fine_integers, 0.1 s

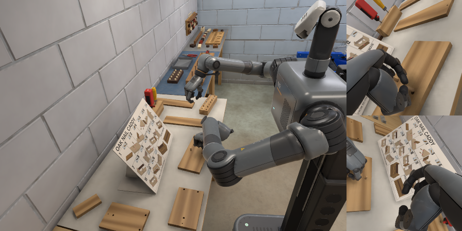R 471 -336 231, 0 0 -100, 76 65 0, 12, tips 17 27 107, 26 66 109, 6 44 75, -13 41 66. L 430 -154 43, 14 2 -99, -69 72 -8, 0, tips 17 -36 108, 25 -54 110, 6 -44 67, -13 -42 60. Base. Camera 414 756 892, 14 -81 -57, -99 -11 -8
47053,-33569,23099,-13188,-28492,-10,1187,1693,2672,10746,2571,6613,10892,560,4406,7480,-1313,4052,6645,43041,-15362,4261,-11333,27835,-508,0,1727,-3596,10777,2453,-5381,10952,560,-4444,6708,-1338,-4168,5989,0,0,0

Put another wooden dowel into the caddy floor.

47065,-33543,23106,-13188,-28486,-11,1213,1699,2588,10748,2577,6619,10888,560,4409,7404,-1335,4068,6621,43076,-15312,4270,-11337,27836,-514,0,1803,-3902,10655,2453,-5035,10791,560,-4446,6775,-1353,-4168,5966,1,-1,-2
